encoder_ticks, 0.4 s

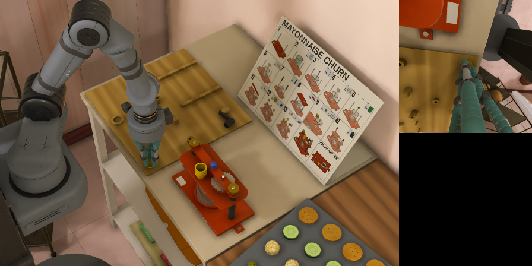R joints -55 88 25 137 -5 20 0, 365 -13 850, 0 0 -100, -62 -79 0, 12. Torso joints 734. Base. Camera -110 -977 2265, 35 53 -77, 83 -55 0
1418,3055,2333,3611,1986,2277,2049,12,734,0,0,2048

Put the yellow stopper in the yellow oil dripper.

1423,3049,2304,3613,1978,2308,2042,6,734,0,0,2048
